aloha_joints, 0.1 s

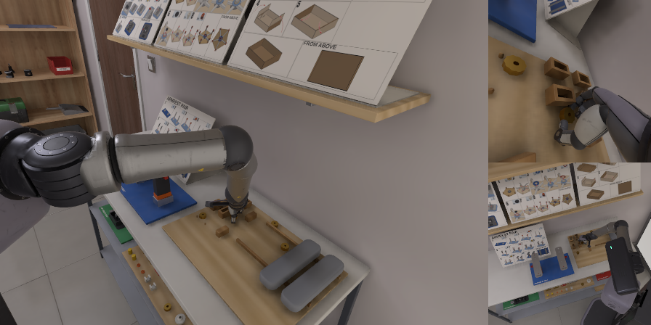R joints 101 63 25 85 9 5 -78, 489 -382 8, 0 -1 -100, 100 5 0, 11, tips 14 22 91, 15 54 92, 5 36 59, -8 33 53. Torso joints 820. Base. Camera -292 -486 655, 88 9 -47, 13 -99 5
[1.768, 1.100, 0.435, 1.478, 0.163, 0.083, -1.357, 0.14, 0.014, 0.022, 0.091, 0.015, 0.054, 0.092, 0.005, 0.036, 0.059, -0.008, 0.033, 0.053, 0.820, 0.000, 0.000, 0.000]

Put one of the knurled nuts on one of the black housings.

[1.865, 1.093, 0.347, 1.515, 0.182, 0.077, -1.359, 0.00, 0.014, 0.027, 0.089, 0.016, 0.046, 0.088, 0.005, 0.036, 0.057, -0.008, 0.033, 0.051, 0.820, 0.000, 0.000, 0.000]
